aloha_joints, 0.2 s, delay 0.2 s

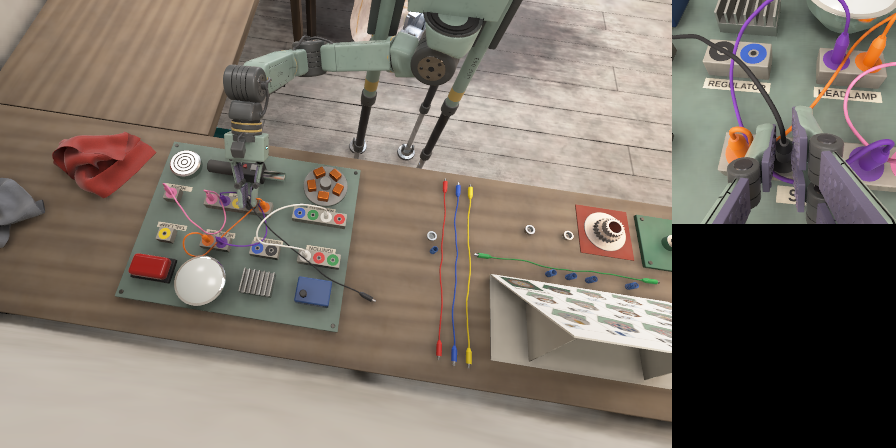R joints 107 67 -60 109 -97 78 -10, 630 -405 66, 72 3 -69, 5 -100 1, 11. Torso joints 566. Base. Camera 932 -192 772, -35 -1 -94, -12 99 4
[1.860, 1.171, -1.048, 1.896, -1.695, 1.370, -0.182, 0.09, 0.566, 0.000, 0.000, 0.000]

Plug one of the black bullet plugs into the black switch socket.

[1.869, 1.173, -1.094, 1.973, -1.839, 1.360, 0.032, 0.04, 0.565, 0.000, 0.000, 0.000]
